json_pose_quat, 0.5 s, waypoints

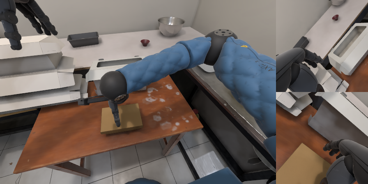R 485 -12 770, -19 2 -98, 97 -12 -19, 96, tips 17 -23 117, 30 118 117, 6 119 118, -19 118 114. L 589 156 1053, -8 3 -100, -94 34 8, 96, tips 17 13 122, 29 -106 123, 6 -107 125, -18 -107 121. Camera 218 -22 1168, 65 -19 -74, -28 -96 0
{"right": {"position": [0.485, -0.012, 0.770], "rotation": [0.071, -0.745, -0.660, 0.064], "gripper": 0.096, "thumb": [0.017, -0.023, 0.117], "index": [0.030, 0.118, 0.117], "middle": [0.006, 0.119, 0.118], "ring": [-0.019, 0.118, 0.114]}, "left": {"position": [0.589, 0.156, 1.053], "rotation": [0.025, 0.572, -0.819, -0.034], "gripper": 0.096, "thumb": [0.017, 0.013, 0.122], "index": [0.029, -0.106, 0.123], "middle": [0.006, -0.107, 0.125], "ring": [-0.018, -0.107, 0.121]}}

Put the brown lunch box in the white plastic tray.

{"right": {"position": [0.475, -0.012, 0.733], "rotation": [0.057, -0.746, -0.661, 0.052], "thumb": [0.017, -0.025, 0.116], "index": [0.030, 0.117, 0.117], "middle": [0.006, 0.118, 0.117]}, "left": {"rotation": [0.025, 0.572, -0.819, -0.035]}}
